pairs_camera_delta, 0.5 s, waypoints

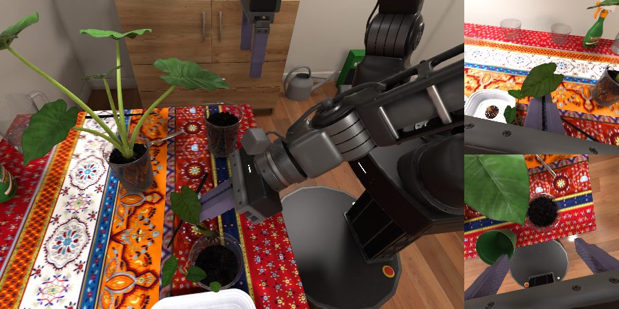R 41 -220 584, -5 65 76, -13 -75 64, 110. L -62 98 427, -79 50 36, -10 -68 73, 3. Camera 1360, 5 -65 -76

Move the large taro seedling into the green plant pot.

R: position x=+0 y=+0 z=+0 rotation rx=+0.0 ry=-0.1 rz=+0.1 | L: position x=+103 y=-119 z=+98 rotation rx=+2.9 ry=-2.6 rz=-14.8 grip=-3
